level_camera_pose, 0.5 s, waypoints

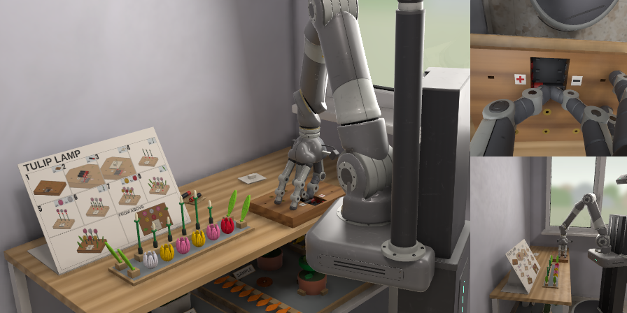R 173 758 1803, -5 100 -3, -74 -6 -67, 0, tips 0 -8 175, 30 95 176, 0 9 178, -30 95 176. Base. Camera 1608, -2 33 94, 100 6 0
R543689701495600497426494433000t500500500i500500500m500500500r500500500 B500500500

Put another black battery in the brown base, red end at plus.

R532677704496600496416494446012t500488501i500523486m500509500r500525485
